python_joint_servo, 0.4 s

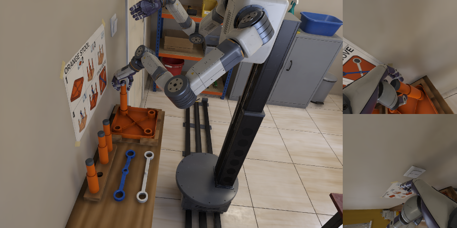R joints 26 32 -12 124 -105 56 -81, 505 -66 544, -3 99 14, 90 8 -43, 96, tips 15 -12 123, 21 106 124, 4 106 125, -13 107 122, -28 104 102. L joints 47 26 -69 95 18 -77 69, 576 74 181, 0 0 -100, -100 -7 0, 34, tips 15 -22 124, 24 -71 125, 7 -71 125, -10 -41 65, -21 -39 58. Torso joints 887. Base. Camera 347 1073 839, -2 -78 -62, -99 -5 10
right.servo_j([0.451, 0.551, -0.207, 2.167, -1.833, 0.982, -1.422])
right.gripper.move(0.096)
right.move_thumb(0.015, -0.012, 0.123)
right.move_index(0.021, 0.106, 0.124)
right.move_middle(0.004, 0.106, 0.125)
right.move_ring(-0.013, 0.107, 0.122)
right.move_little(-0.028, 0.104, 0.102)
left.servo_j([0.816, 0.450, -1.208, 1.659, 0.314, -1.341, 1.199])
left.gripper.move(0.034)
left.move_thumb(0.015, -0.022, 0.124)
left.move_index(0.024, -0.071, 0.125)
left.move_middle(0.007, -0.071, 0.125)
left.move_ring(-0.010, -0.041, 0.065)
left.move_little(-0.021, -0.039, 0.058)
torso.move(0.887)
base.move(0.000, 0.000, 0.000)

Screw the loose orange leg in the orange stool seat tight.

left.servo_j([0.787, 0.145, -1.078, 1.382, 0.114, -1.880, 1.793])
left.move_ring(-0.010, -0.041, 0.066)
left.move_little(-0.021, -0.039, 0.059)
